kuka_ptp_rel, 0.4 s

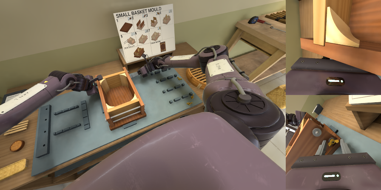R joints 68 57 -106 62 0 54 -77, 607 -283 71, 35 84 -41, 59 -54 -60, 46. L joints 80 12 -100 65 -42 -11 -146, 653 -50 70, 43 -34 -84, -85 16 -50, 16. Torso joints 740. Base. Head -35 56. Camera 115 -42 639, 46 -32 -83, -57 -82 0

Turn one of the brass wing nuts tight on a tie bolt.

R: PTP_REL {A1 5.00, A2 -2.01, A3 -12.42, A4 -0.95, A5 14.96, A6 -0.73, A7 -36.11}
L: GRIP(0.0)
